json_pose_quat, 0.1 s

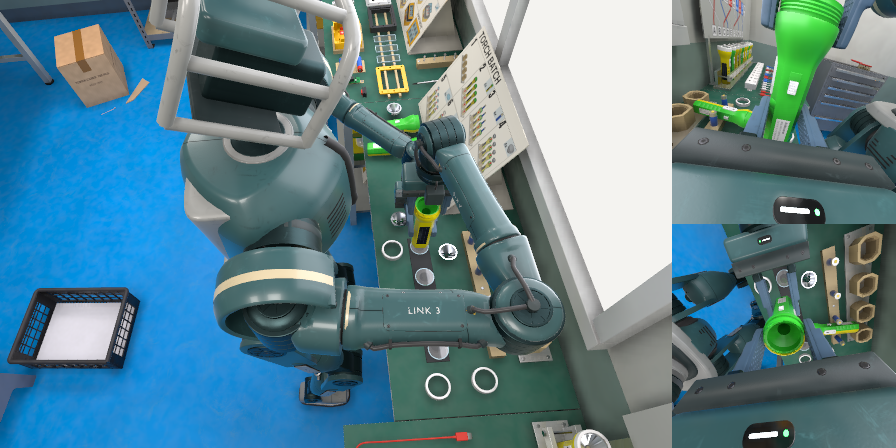R 310 37 264, 1 1 -100, 100 -9 1, 53. L 309 36 173, -8 -100 0, -100 8 0, 38. Base. Camera 147 -432 1007, -3 52 -86, 100 -5 -7
{"right": {"position": [0.310, 0.037, 0.264], "rotation": [0.001, 0.737, 0.676, 0.005], "gripper": 0.053}, "left": {"position": [0.309, 0.036, 0.173], "rotation": [0.520, 0.479, -0.521, 0.479], "gripper": 0.038}, "base": [0.000, 0.000, 0.000]}

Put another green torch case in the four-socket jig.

{"right": {"gripper": 0.043}, "left": {"gripper": 0.050}}
